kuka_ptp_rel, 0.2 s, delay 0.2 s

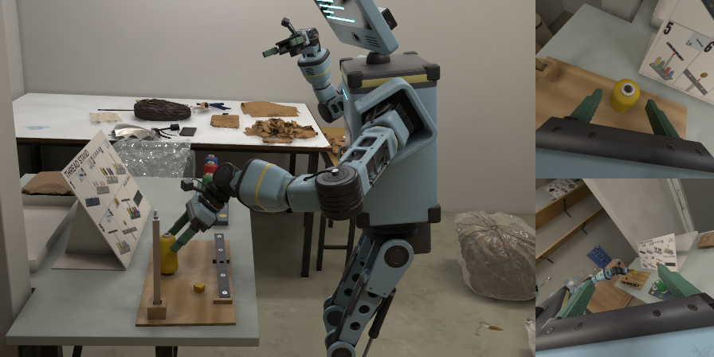R joints 34 59 31 125 -58 73 14, 325 -305 510, 48 87 -13, 77 -49 -41, 110. L joints 62 65 -68 105 -146 62 68, 541 417 101, 65 20 -74, 29 -96 0, 76. Torso joints 511. Base. Camera 267 1682 724, 3 -94 -33, -100 -5 5

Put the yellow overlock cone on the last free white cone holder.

R: PTP_REL {A1 -0.04, A2 -0.03, A3 0.12, A4 0.04, A5 0.02, A6 0.05, A7 0.03}
L: PTP_REL {A1 -0.20, A2 -1.08, A3 -0.08, A4 -2.08, A5 -0.27, A6 -1.06, A7 -0.51}
